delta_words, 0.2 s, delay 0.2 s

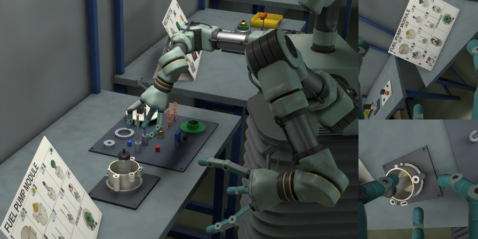R -103 898 1687, -42 90 -10, 87 43 25, 63, tips 0 -40 147, 34 20 146, -34 20 147. L 96 730 1077, -86 37 36, 50 41 76, 142, tips 0 82 147, 71 -41 147, -71 -41 147. Base. Camera 1062, 1 46 89, 100 -2 0

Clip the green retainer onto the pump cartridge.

R right 54 down 13 away 97 tipaway 5 cw 1 tipright 2 open 1t500500500i501500500m500500500 L down 1 near 1 tipaway 0 B500500500
